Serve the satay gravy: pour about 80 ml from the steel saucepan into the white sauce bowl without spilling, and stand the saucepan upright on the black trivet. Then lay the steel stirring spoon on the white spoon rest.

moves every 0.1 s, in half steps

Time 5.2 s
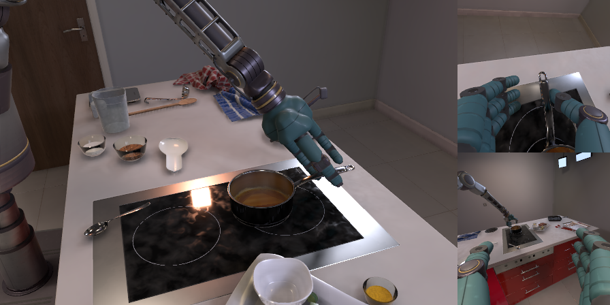C529 R287562399599514493492507401202t500381732i537616735m500616735r463616735e176454457 L558639471561578487505479402069t500550732i537453735m500453735r463453735e423501514

L475496561491470516500
L471494565491468516500e508486539
L467496561488468516500
L466498556485472516500
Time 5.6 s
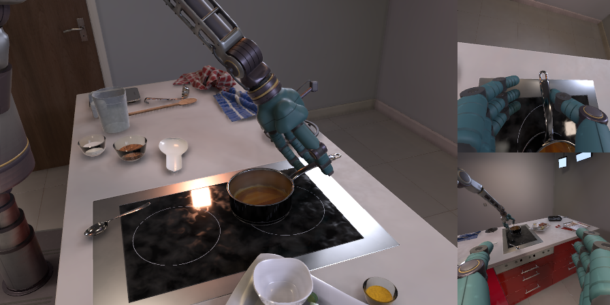C529 R287562399599514493492507401202t500381732i537616735m500616735r463616735e176455457 L552639484554584493529473408069t500550732i537453735m500453735r463453735e423496521

L475494534478486510500
L482490511472500504500e520498606
L490486499469510499500e523508625
L494484495469512499500
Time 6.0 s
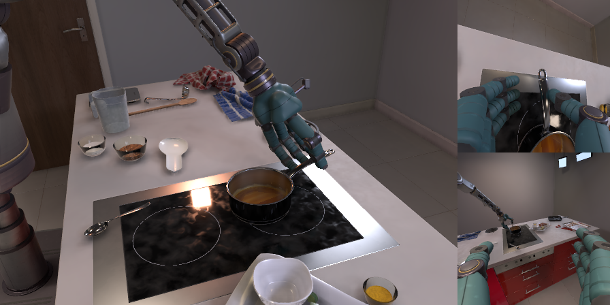C529 R287562399599514493492507401202t500381732i537616735m500616735r463616735e176455457 L549638486553582478531458415069t500550732i537453735m500453735r463453735e426493537

R497496503 L494486489469514499500
L494486489469512499500
L494486492467512498500
L495484490466514496500
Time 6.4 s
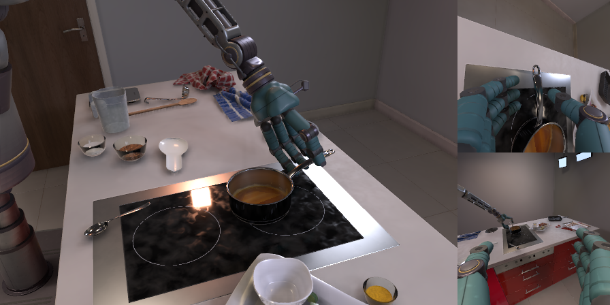C529 R287562399599514493492507401202t500381732i537616735m500616735r463616735e176455457 L548637483552576460525442423069t500550732i537453735m500453735r463453735e428499561

L495484493466514496500
L500482494467512495500
L500482494467512495500
L498486496473510495500
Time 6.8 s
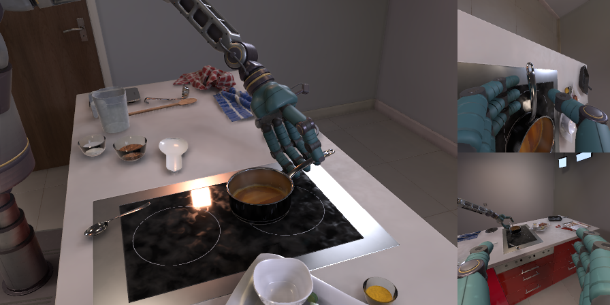C529 R287562399599514493492507401202t500381732i537616735m500616735r463616735e176455457 L548635481550565443519428433069t500550732i537453735m500453735r463453735e427519586

L500488503480506496500
L499488499487504497500
hold
hold
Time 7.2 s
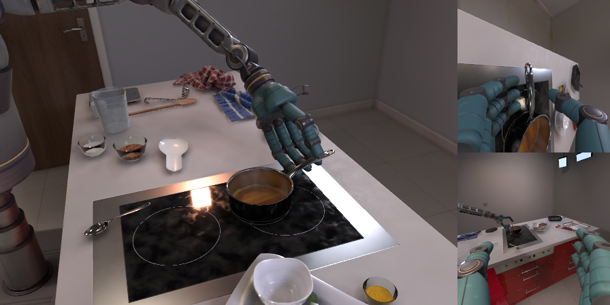C529 R287562399599514493492507401202t500381732i537616735m500616735r463616735e176455456 L548633481549561438516423438069t500550732i537452735m500452735r463452735e425530595

L499496501
Li500501500m500501500r500501500
L496496502t500494500i500506500m500506500r500506500
L494496500499500499500t500489500i500512500m500512500r500512500
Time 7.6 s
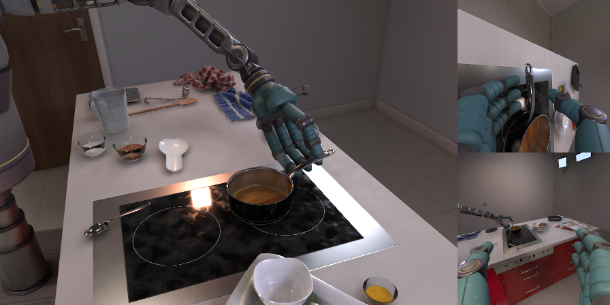C529 R287562399599514493492507401202t500381732i537616735m500616735r463616735e176455457 L548634481549560437516423438063t500548732i537456735m500456735r463456735e425532596

L493498499497500497500t500488500i500512500m500512500r500512500
L493498499493502496500t500488500i500512500m500512500r500512500
L491500498491502495500t500488500i500510500m500510500r500510500
L493502499488504492500t500495500i500505500m500505500r500505500
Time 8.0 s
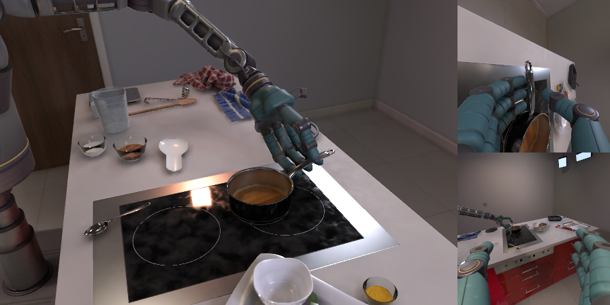C529 R287562399599514493492507401202t500381732i537616735m500616735r463616735e176455457 L547634480550557435514421441037t500535732i537469735m500469735r463469735e424537599

L490500496484504491500t500495500i500504500m500504500r500504500
L490504499482504490500t500497499
L488502495481504488500t500492498i500505499m500505499r500505499
L489502498481504488500t500498500i500501500m500501500r500501500
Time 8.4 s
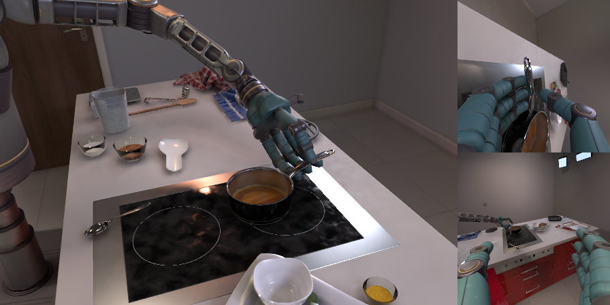C529 R287562399599514493492507401202t500381732i537616735m500616735r463616735e176455457 L545635479552546428506414450025t500528731i537474734m500474734r463474734e419555605

L489502498482504490500t500494499i500504499m500504499r500504499
L492500501484504491500t500502501i500500501m500500501r500500501
L491500498485502492500i500499500m500499500r500499500
L490502499490500494500t500496499i500502499m500502499r500502499
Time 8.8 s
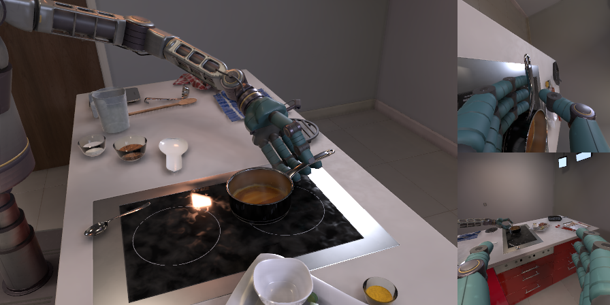C529 R287562399599514493492507401202t500381732i537616735m500616735r463616735e176455457 L544636479552536423501410457024t500528731i537475734m500475734r463475734e412574608

L488502495t500499501i500503500m500503500r500503500
L490500496t500497501i500504501m500504501r500504501
L491498498t500497501i500504501m500504501r500504501
Lt500494498i500503499m500503499r500503499
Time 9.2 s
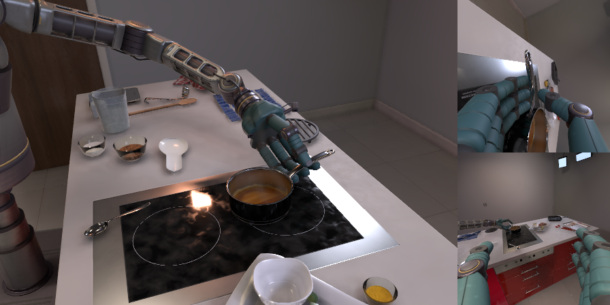C529 R287562399599514493492507401202t500381732i537616735m500616735r463616735e176455457 L542637478553535423499409459016t500524732i537479735m500479735r463479735e410578608

Lt500485495i500508497m500508497r500508497
Lt500500501i500501500m500501500r500501500
Lt500499502i500498501m500503501r500503501
Lt500505502m500502501r500497501
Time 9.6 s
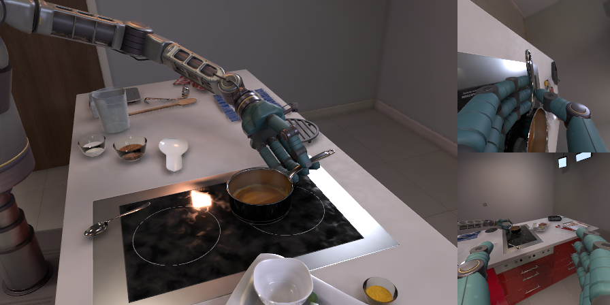C529 R287562399599514493492507401202t500381732i537616735m500616735r463616735e176455456 L542637478553535423499409459008t500519732i537480734m500483734r463482735e410578608

Lm500504500r500498500
Lm500505500
Lt500495498i500503499m500502499r500503499
Lt500485494i500508497m500506497r500509497
